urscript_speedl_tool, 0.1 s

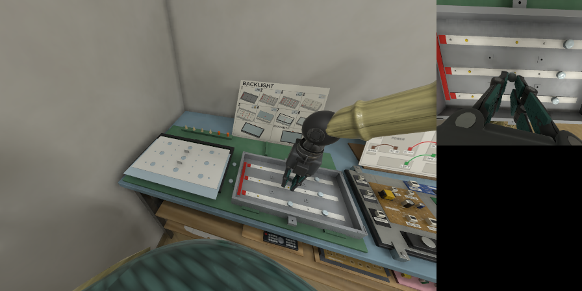R 256 441 301, -1 100 1, 85 1 -52, 17. Base. Head 30 42. Camera 521, 0 67 74, 100 0 0

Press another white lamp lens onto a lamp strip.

speedl(in_tool([-0.002, 0.014, 0.083, 0.00, 0.00, 0.00]), a=5)
rq_move(237)
set_base([0.000, 0.000, 0.00])
set_head([0.00, 0.00])
